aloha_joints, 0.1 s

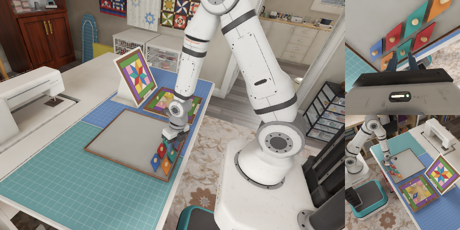R joints 15 36 141 0 3 16, 376 -82 57, 0 0 -100, -52 -86 0, 29. Torso joints 530. Base. Camera 270 488 662, 18 -78 -59, -94 -31 12
[0.255, 0.628, 2.452, 0.007, 0.057, 0.280, 0.26, 0.530, 0.000, 0.000, 0.000]

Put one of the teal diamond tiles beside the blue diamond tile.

[0.256, 0.628, 2.452, 0.017, 0.059, 0.271, 0.26, 0.530, 0.000, 0.000, 0.000]
